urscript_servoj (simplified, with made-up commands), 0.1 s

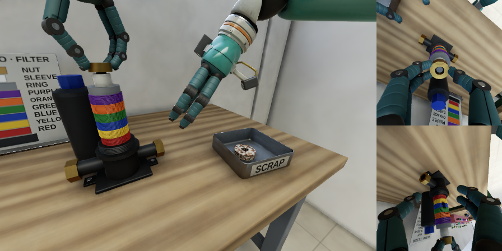R joints 73 59 -56 105 -81 63 73, 471 -69 160, 7 57 -82, -96 26 10, 70, tips 0 -44 146, 12 43 147, -12 43 146. L joints 107 43 -75 80 -77 95 -167, 507 76 254, 0 0 -100, -68 73 0, 28, tips 0 25 145, 12 -21 146, -12 -19 146. Torso joints 480. Base. Head -12 24. Camera 199 -20 252, 89 -20 -41, -21 -98 0
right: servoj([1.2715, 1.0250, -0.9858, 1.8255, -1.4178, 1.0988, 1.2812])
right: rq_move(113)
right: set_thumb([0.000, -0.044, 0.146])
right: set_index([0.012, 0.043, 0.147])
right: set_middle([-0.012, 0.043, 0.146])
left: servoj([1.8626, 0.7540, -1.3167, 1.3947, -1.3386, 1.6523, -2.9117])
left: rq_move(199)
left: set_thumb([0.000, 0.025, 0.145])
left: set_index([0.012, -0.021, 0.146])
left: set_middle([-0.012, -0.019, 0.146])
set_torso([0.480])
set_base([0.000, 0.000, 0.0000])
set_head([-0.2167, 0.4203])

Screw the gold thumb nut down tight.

right: servoj([1.2700, 1.0259, -0.9858, 1.8268, -1.4177, 1.0981, 1.2813])
right: rq_move(112)
right: set_thumb([0.000, -0.045, 0.146])
left: servoj([1.8583, 0.7530, -1.3084, 1.3997, -1.3431, 1.6571, -2.9991])
left: rq_move(229)
left: set_thumb([0.000, -0.006, 0.130])
left: set_index([0.012, 0.005, 0.135])
left: set_middle([-0.012, 0.003, 0.136])
set_base([0.000, 0.000, 0.0001])
